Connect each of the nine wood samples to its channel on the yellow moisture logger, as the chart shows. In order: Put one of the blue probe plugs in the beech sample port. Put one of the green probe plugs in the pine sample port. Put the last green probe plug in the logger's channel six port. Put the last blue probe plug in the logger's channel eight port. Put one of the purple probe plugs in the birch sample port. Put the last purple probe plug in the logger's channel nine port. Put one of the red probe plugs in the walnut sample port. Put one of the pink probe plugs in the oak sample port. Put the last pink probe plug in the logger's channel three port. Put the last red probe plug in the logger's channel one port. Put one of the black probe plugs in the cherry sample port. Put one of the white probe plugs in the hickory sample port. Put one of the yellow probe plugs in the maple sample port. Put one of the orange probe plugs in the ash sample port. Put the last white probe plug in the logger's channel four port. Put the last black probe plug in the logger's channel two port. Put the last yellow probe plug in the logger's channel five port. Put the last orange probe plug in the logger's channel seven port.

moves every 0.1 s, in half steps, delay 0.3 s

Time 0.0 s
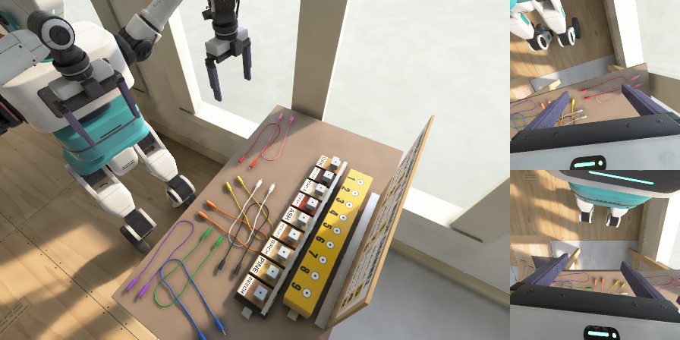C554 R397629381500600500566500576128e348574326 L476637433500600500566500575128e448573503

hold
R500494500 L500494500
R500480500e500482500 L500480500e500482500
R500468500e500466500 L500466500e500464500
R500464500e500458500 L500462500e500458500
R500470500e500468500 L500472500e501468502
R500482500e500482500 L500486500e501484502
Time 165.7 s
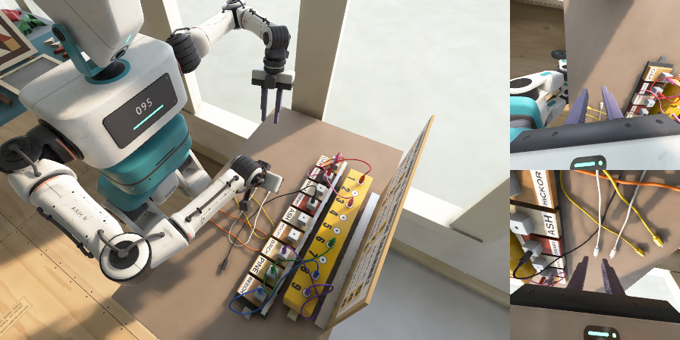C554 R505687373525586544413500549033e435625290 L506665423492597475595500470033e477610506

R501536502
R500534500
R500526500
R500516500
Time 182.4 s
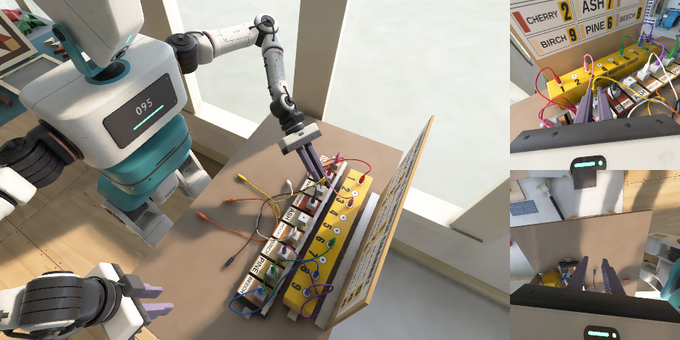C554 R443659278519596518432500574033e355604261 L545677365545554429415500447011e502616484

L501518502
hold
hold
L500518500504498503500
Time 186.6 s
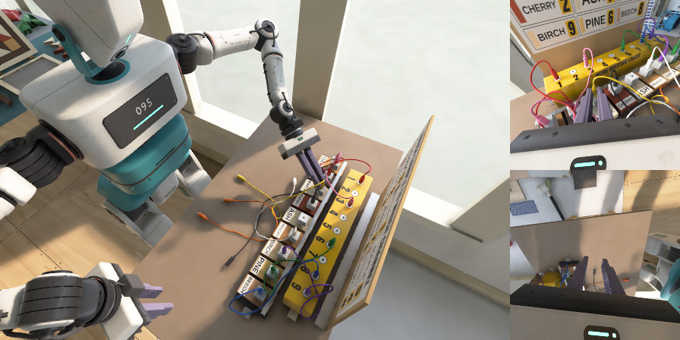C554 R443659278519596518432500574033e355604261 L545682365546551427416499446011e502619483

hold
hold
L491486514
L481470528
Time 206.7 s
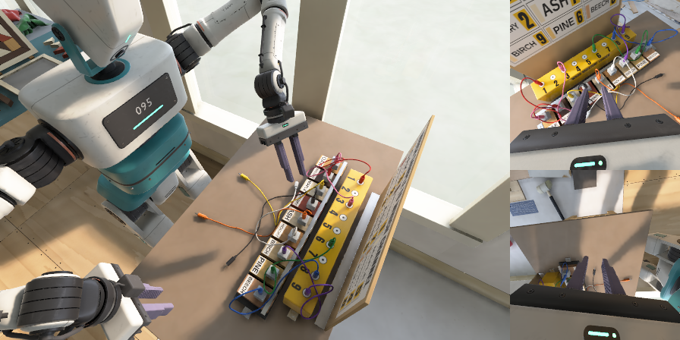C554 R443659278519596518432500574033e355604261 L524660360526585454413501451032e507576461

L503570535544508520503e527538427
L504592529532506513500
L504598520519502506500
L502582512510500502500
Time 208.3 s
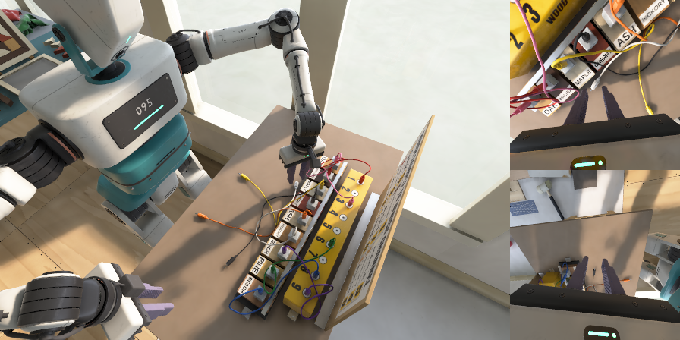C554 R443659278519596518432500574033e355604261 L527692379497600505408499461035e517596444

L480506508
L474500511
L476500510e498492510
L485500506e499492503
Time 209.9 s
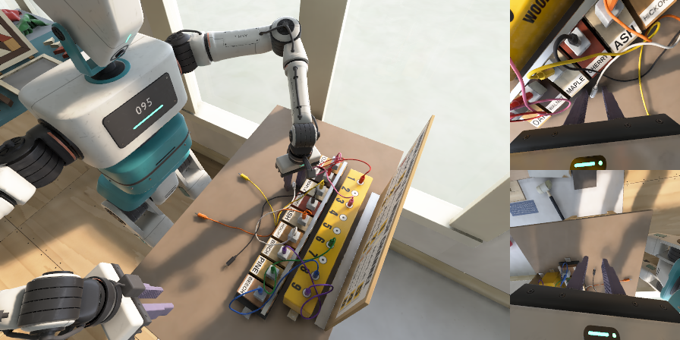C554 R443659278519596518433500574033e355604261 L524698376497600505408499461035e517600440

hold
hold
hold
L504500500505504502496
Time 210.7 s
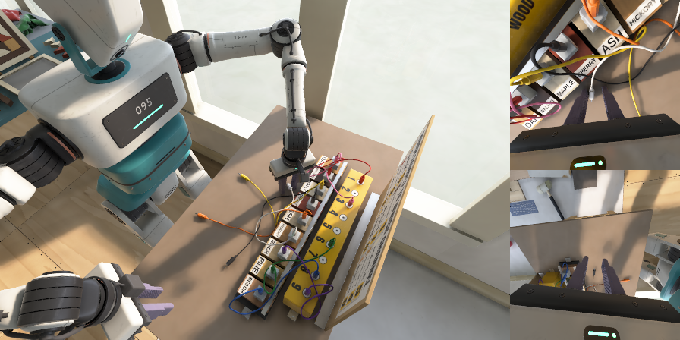C554 R443659278519596518432500574033e355604261 L520698373497600507407500462035e517600437

L504504498502502499472
hold
hold
hold
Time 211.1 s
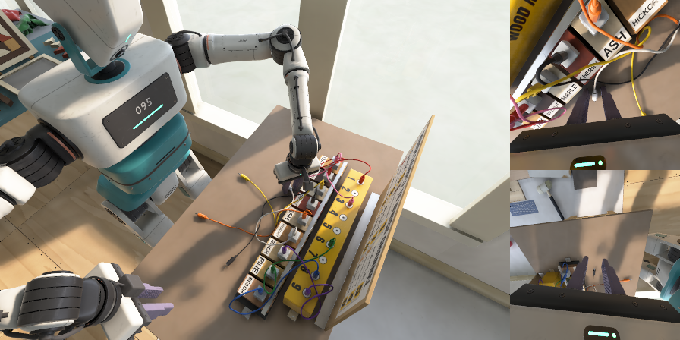C554 R443659278519596518432500574033e355604261 L521698373494599515406499467028e517601431

hold
hold
L497480499e498484501
L497454499e497472508
L503422494497498499500e495456516
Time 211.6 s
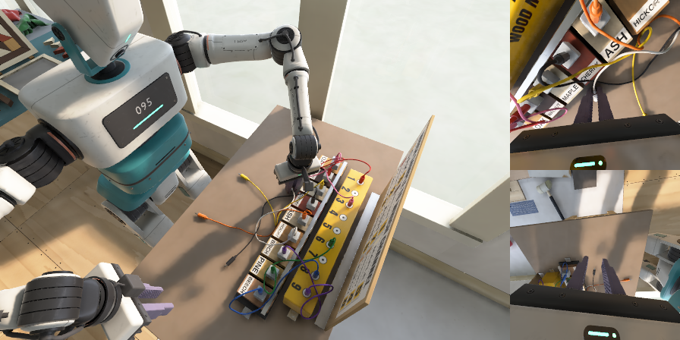C554 R443659278519596518432500574033e355604261 L522698373495599515406500467012e517601431

L510402488492496497500
L516390483489494497500
L519388476486492494500e490454528
L531394464475488491500e488456533
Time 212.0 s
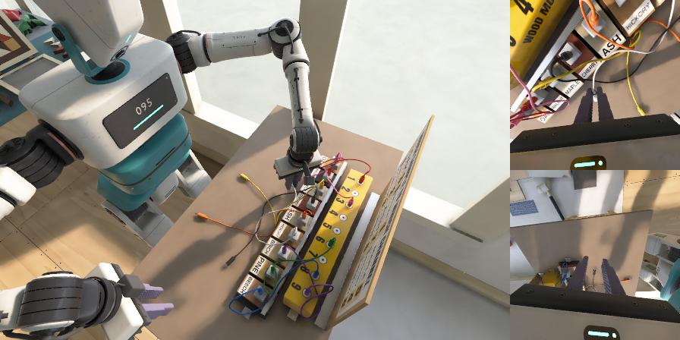C554 R443659278519596518433500574033e355604261 L522689372495599514406500467012e516595432

L540406452465484485500e488466542
L549432443455480479500e492484549
L555458437449478472500
L558472438450476470500
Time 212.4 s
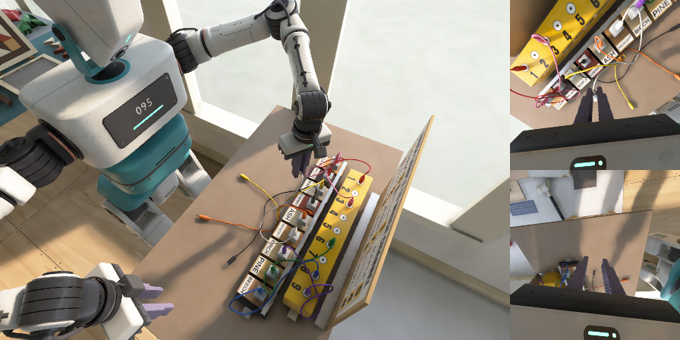C554 R443659278519596518432500574033e355604261 L527665366500600500408500461012e514585439

L558476438451476467500
L557478441452476464500
L554482444452478464500
L553498447456480464500
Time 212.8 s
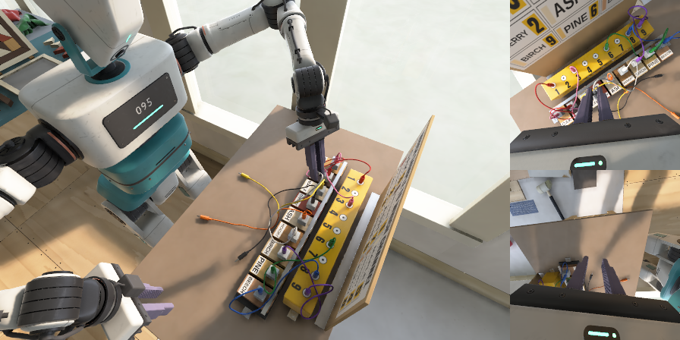C554 R443659278519596518432500574033e355604261 L538654354521592468416500446012e513584449

L551520451461480464500
L540550456472486472500
L528576467482492483500
L517578482490494489500
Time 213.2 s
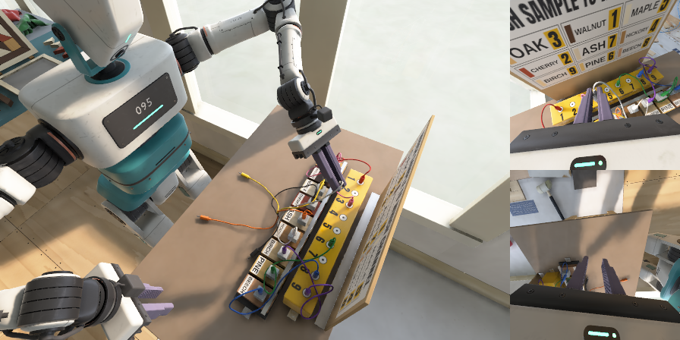C554 R443659278519596518432500574033e355604261 L549650343546572448425500434012e514589451

L509566491
L504540498
L500516500
L500504500500500500500
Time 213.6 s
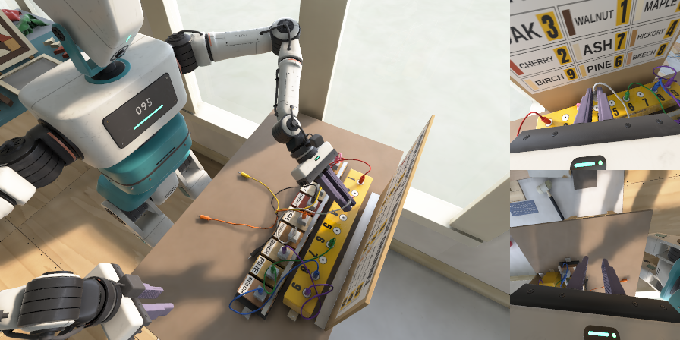C554 R443659278519597518433500574033e355604261 L557664334563551441432500427012e517604445

hold
hold
L503510501
L505520504
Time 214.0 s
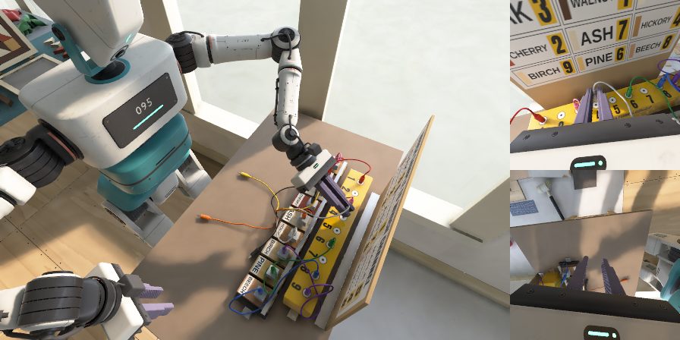C554 R443659278519596518432500574033e355604261 L557669334563550441432500426012e518608444

L504524503
L504522503
L501520502
L500522500
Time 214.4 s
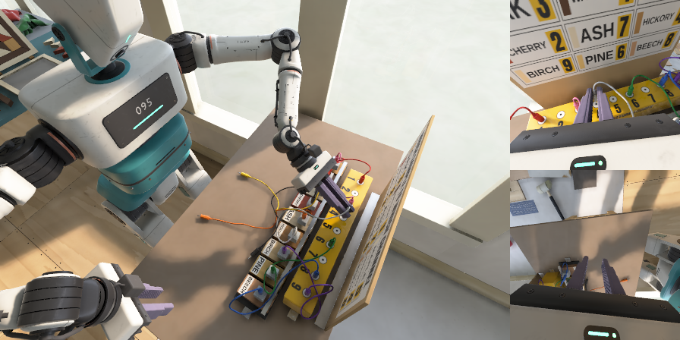C554 R443659278519596518432500574033e355604261 L558671334563550441432500427012e517609443

L500518500
L500512500
hold
hold
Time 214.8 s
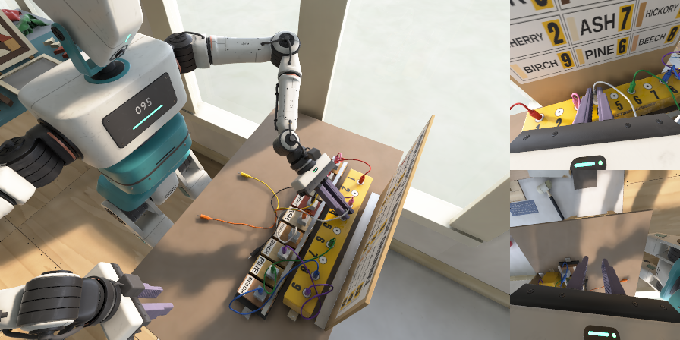C554 R443659278519596518432500574033e355604261 L558674334564550441432500426012e517612443

L502518499505500504500
L502526499506500508500e501490486
L504532498507500510500
L504538498507500510500
L502532499
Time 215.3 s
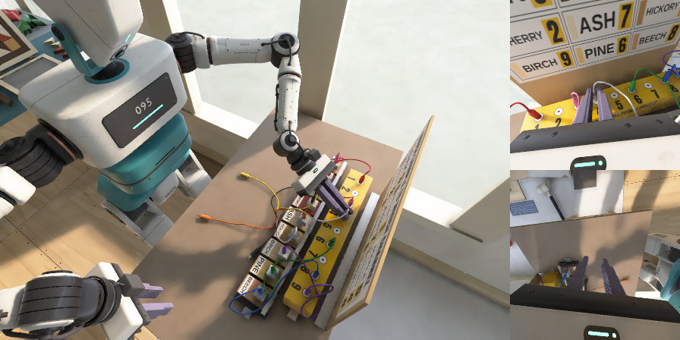C554 R442659278519596518432500574033e355604261 L558674334564550441432500426012e517611443

L502532499504500503500
L501532502495500496500
L497530504489500488500
L499530503492500493500
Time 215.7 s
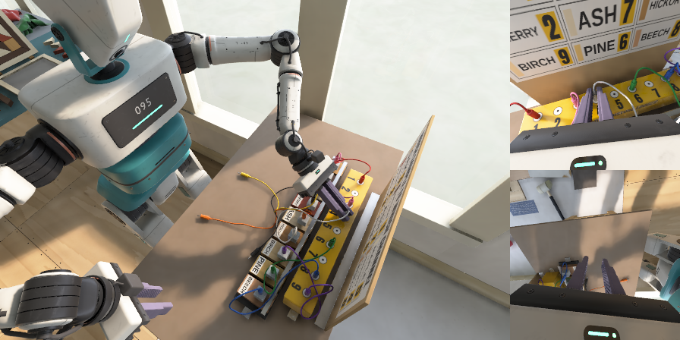C554 R442659278520596518432500574033e355604261 L558676334562554443432500426012e518609441

hold
L500524500
L500514500
L500506500
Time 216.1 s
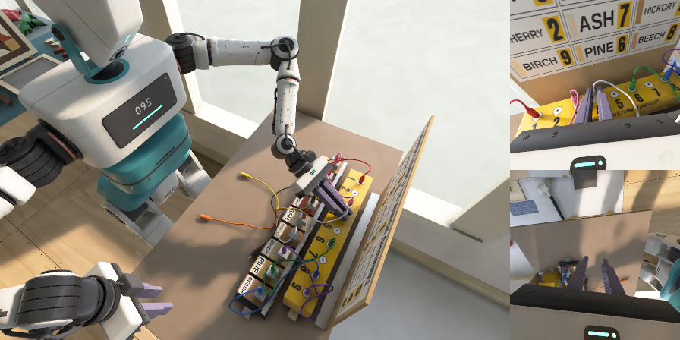C554 R442659278520596518432500574033e355604261 L558676334566545439432500426012e517615444

L500500500
L500498500
hold
hold
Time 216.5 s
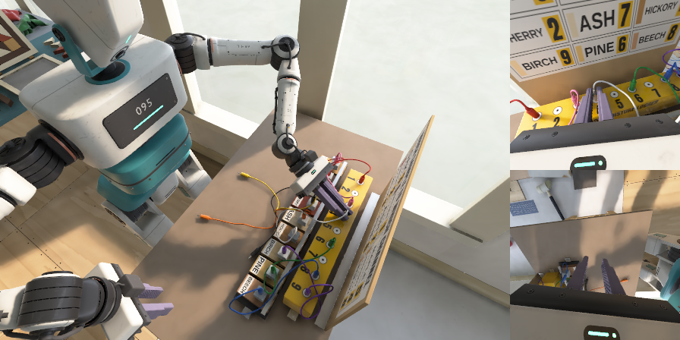C554 R443659278519596518433500574033e355604261 L558676334565546440432500426012e517614444

L500500500
L500502500502500499515
hold
L502504499
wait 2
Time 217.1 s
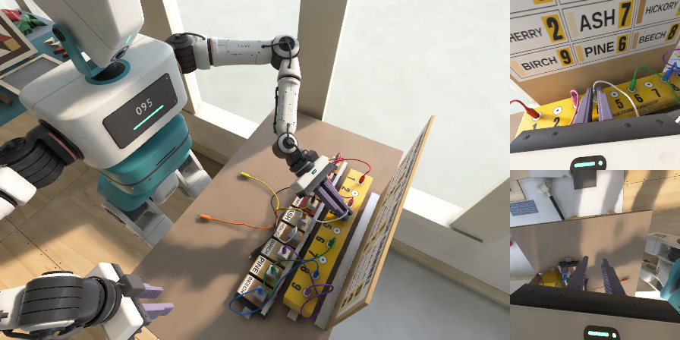C554 R443659278519596518432500574033e355604261 L558676334565547440432500427012e517613443

L500500500
hold
hold
hold
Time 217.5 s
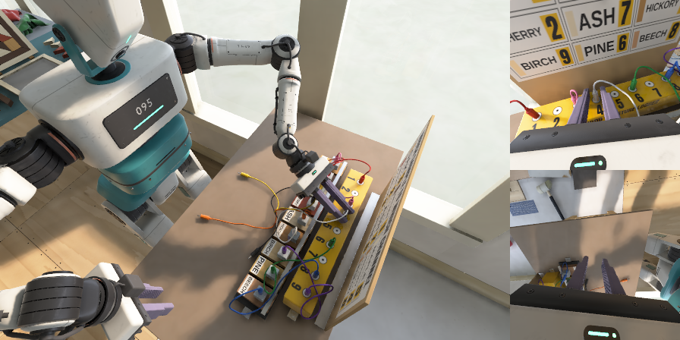C554 R443659278519596518432500574033e355604261 L558676334565547440432500426026e517614443

L488486511
L474468523
L459448538
L450434547
L447424546502496504500
L446422535505488509500
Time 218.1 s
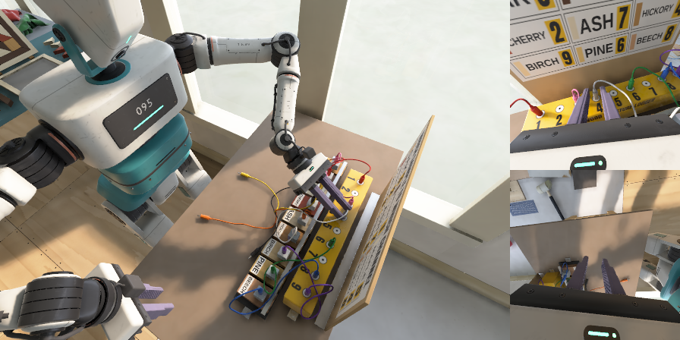C554 R443659278519596518432500574033e355604261 L556673337565547440432500426027e517612446

L440440516512472519500e504440452
L428468500518460526503e508440394
L414494491521454532500
L407512490520450534500
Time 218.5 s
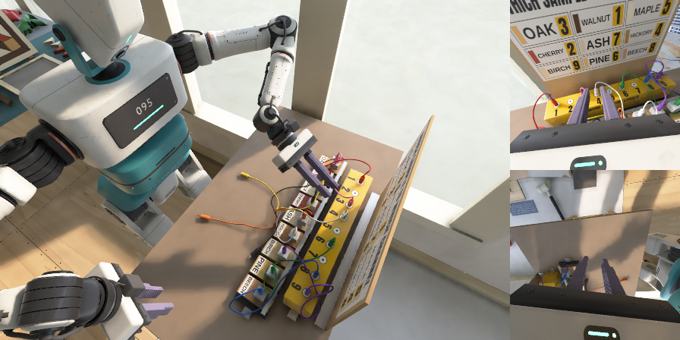C554 R443659278519596518432500574033e355604261 L546659345565549442434499425027e516603455

L403518488516450535500
L401520484511450537500
L408518481506452537500e473508401
L417518476504452538500e469492419
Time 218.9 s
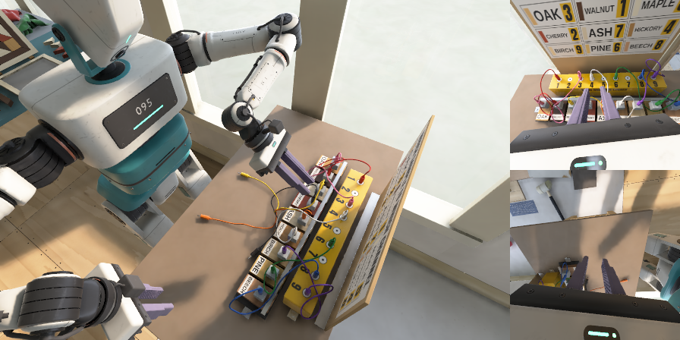C554 R443659278519597518433500574033e355604261 L527654345566570473463499407029e516594430

L427516468500452538500e470494434
L435514462497452538503
L444516457493452538500
L452516453487452536500
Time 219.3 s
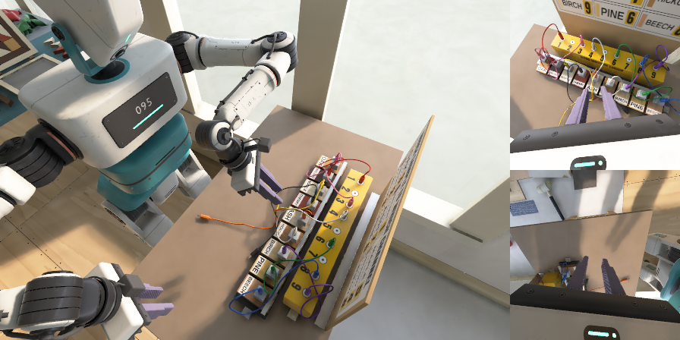C554 R443659278519597518432500574033e355604261 L507658341549587499499499400030e510594408

L460520446485452535500
L463528443483454532503
L466548439479456529500
L468566440480460526500e499552498
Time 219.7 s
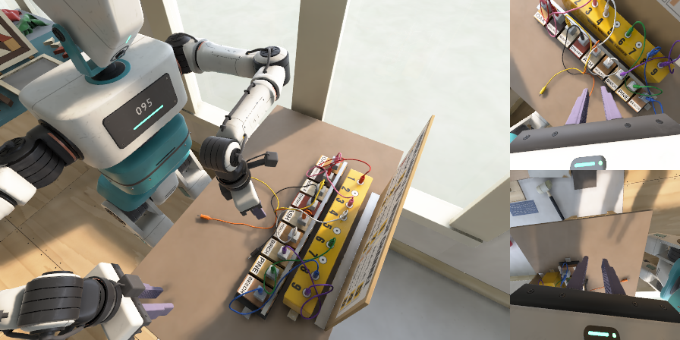C554 R443659278519597518433500574033e355604261 L494661332521598508536500407031e506598398

L475582452483470520500e497554495
L481590465488480511500e495554496
L487578475491488505500
L493554483493492504500
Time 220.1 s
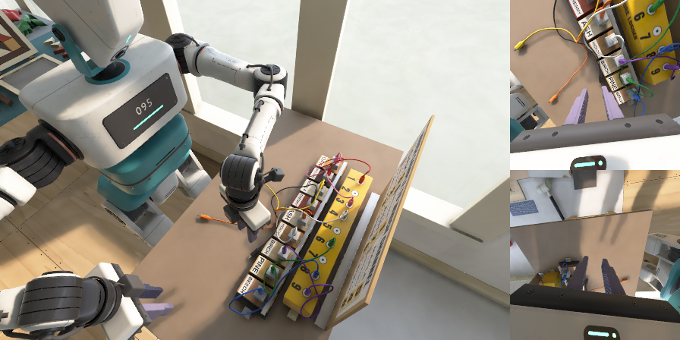C554 R443659278519596518432500574033e355604261 L487671319497600497565500424034e504608395

L498528492
L499510498
hold
L500500500
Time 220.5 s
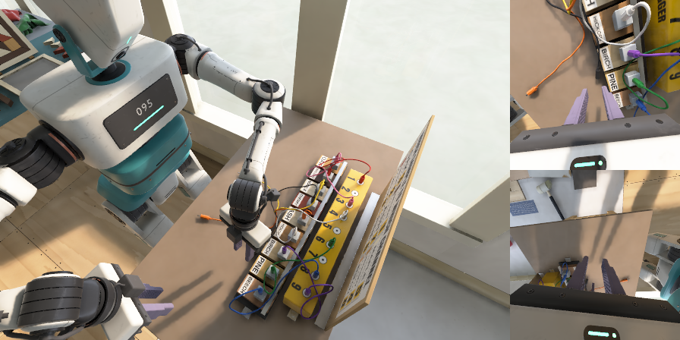C554 R443659278519596518433500574033e355604261 L483687313491599490573500432034e503618394

L503502501500498500493
L513508507502488499500
L521516514501478497492
L515526512501482497500
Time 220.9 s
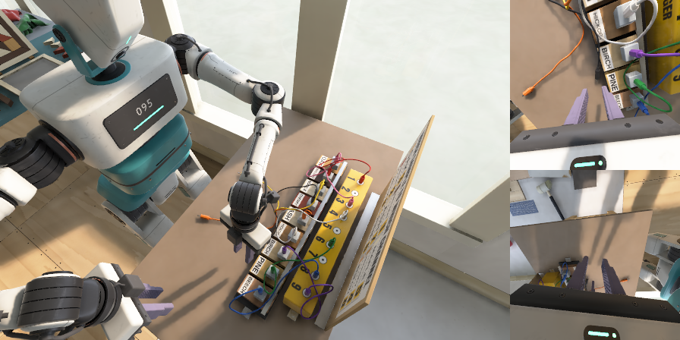C554 R443659278519596518433500574033e355604261 L483688313491599490574500432034e503619394

L506536508
L502536504502502499500
L500530504500510500500
L494518510500526500500
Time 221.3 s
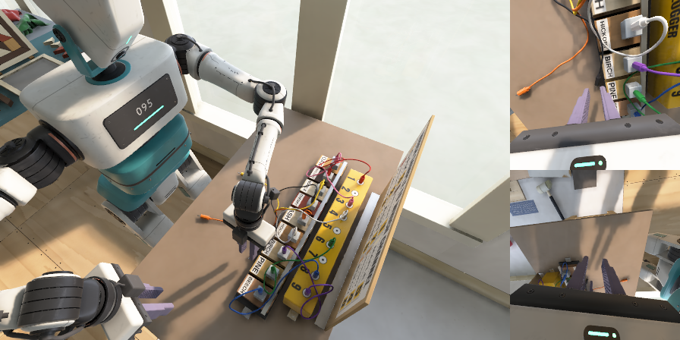C554 R443659278519596518432500574033e355604261 L486692315493599489581499441026e504620396

L492506515500542500500
L491500514500542500500
L492500511500532500500
L494500506500518500500e501492502
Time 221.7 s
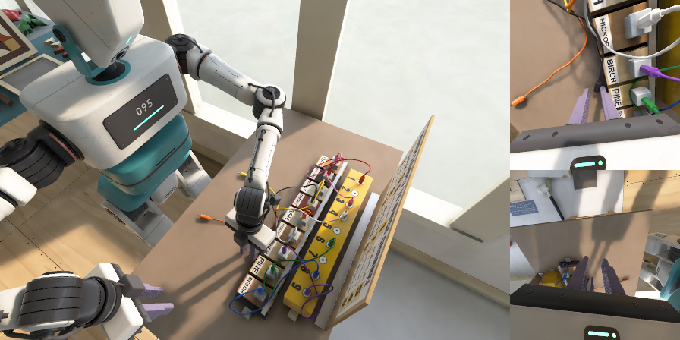C554 R443659278519596518432500574033e355604261 L486698316492599490575499434026e504624397

hold
L500498500
hold
hold
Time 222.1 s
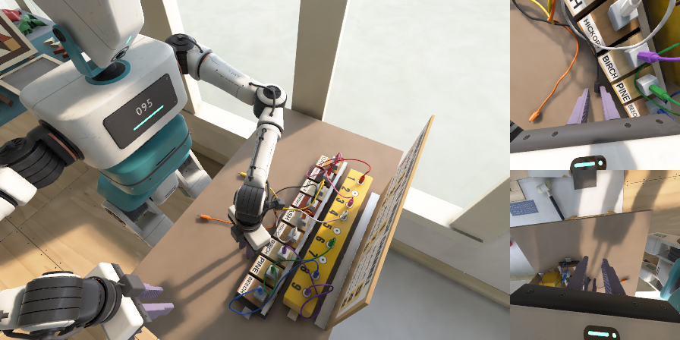C554 R443659278519596518432500574033e355604261 L485698319490599493557499418026e504623397

L508500503500504500500
L514500506500510500500
L515502508499510503500
L515502508499510503500
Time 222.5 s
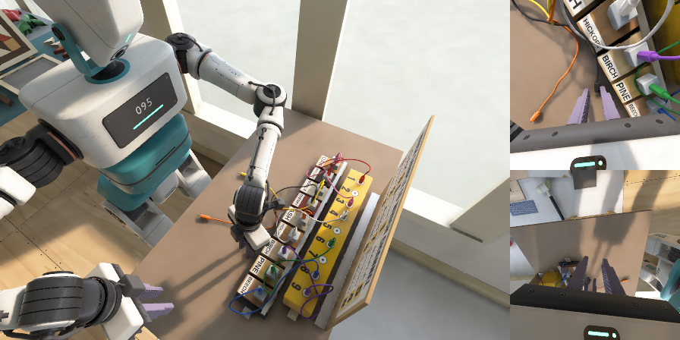C554 R443659278519596518432500574033e355604261 L485698319490599493557499418026e504623397

L518502509500510500500
L515500508500510500500
L509500504
hold
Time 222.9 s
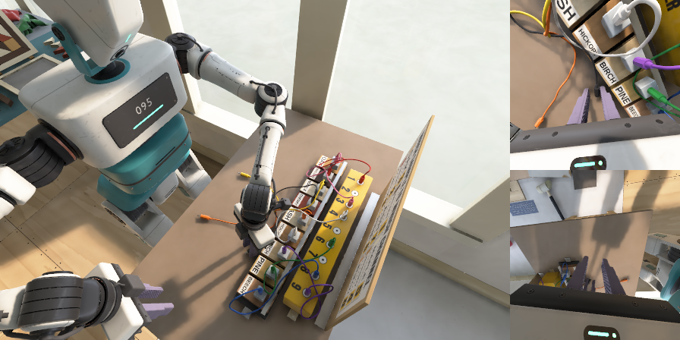C554 R443659278519596518432500574033e355604261 L487698320489599493552500414026e505623399

hold
L500500500500500500474
hold
hold
hold
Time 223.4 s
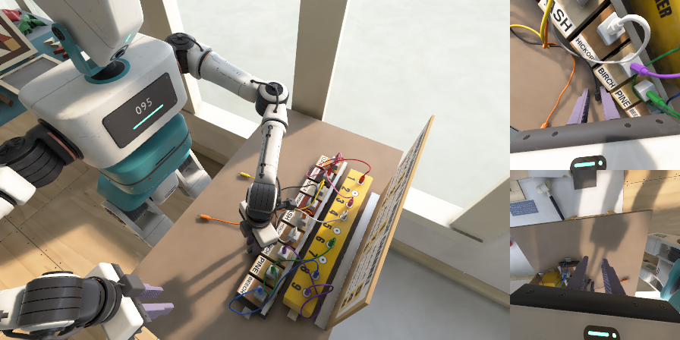C554 R443659278519596518433500574033e355604261 L490698321488599494547500412026e506623400

hold
hold
hold
hold
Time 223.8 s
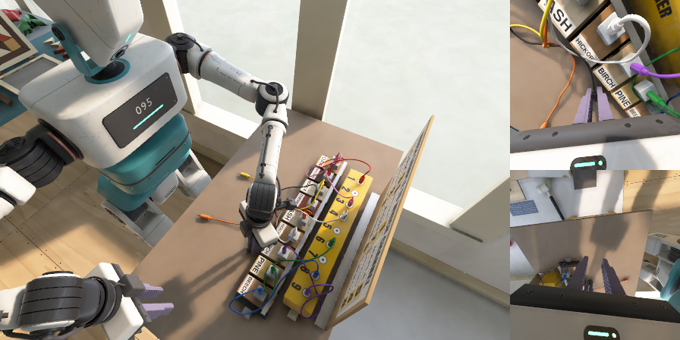C554 R443659278519596518432500574033e355604261 L490698321488599494547500412012e506623400

L500478500
L500454500
L504428507503504496500
L507410514503508494500
L514396522506512490500e509438504
L517396532509516486500e509430509
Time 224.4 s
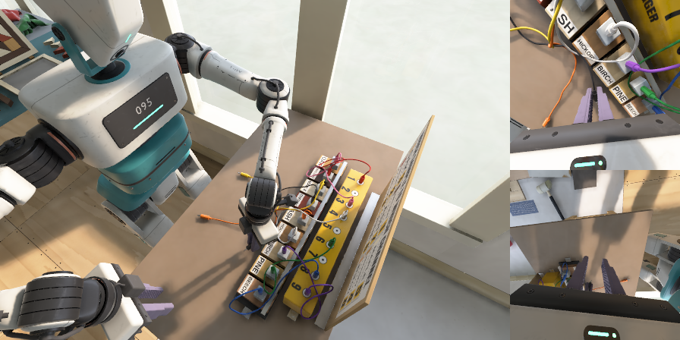C554 R443659278519596518432500574033e355604261 L490692322489599494547500411012e507621400

L524402546509524479500e508430516
L533412559510530472500e510434528
L541434573509536466500e513444538
L548454579509542461500e516454552
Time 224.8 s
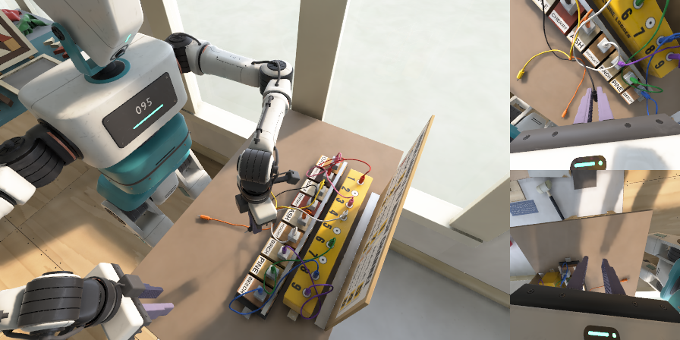C554 R443659278519596518432500574033e355604261 L493672326496600497539499408012e509608402

L560470575508544460500e517466563
L571478566505542459500e518476572
L586480552499542460500e516482582
L601478537495542460500
